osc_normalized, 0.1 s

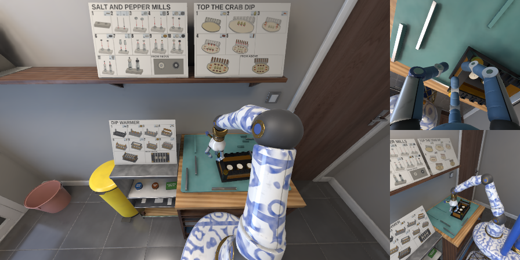R 510 22 133, 1 2 -100, 7 -100 -1, 29, tips 0 -23 146, 20 11 147, -19 11 146. Base. Camera 24 150 754, 76 -1 -65, -2 -100 0

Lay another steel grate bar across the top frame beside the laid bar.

[0.015, 0.131, -0.040, -0.002, 0.017, -0.022, 0.58, 0.000, 0.000, 0.000, 0.000, 0.000, 0.000, 0.000, 0.000, 0.000, 0.000, 0.000, 0.000]
